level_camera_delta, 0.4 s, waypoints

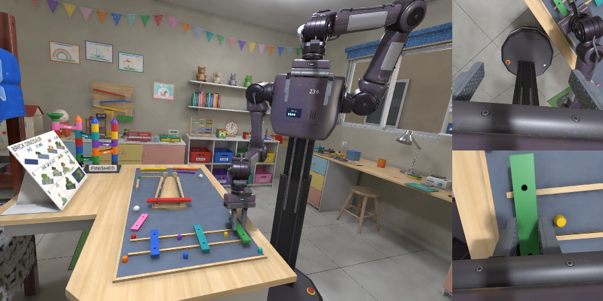R 89 436 743, 7 98 -20, -95 0 -32, 25. L 255 -39 730, 0 100 0, -91 0 41, 110. Base. Camera 484, 2 20 98, 100 -10 0

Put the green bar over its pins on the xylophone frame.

R439467554500539500475 L500500500500500500500 B500500500
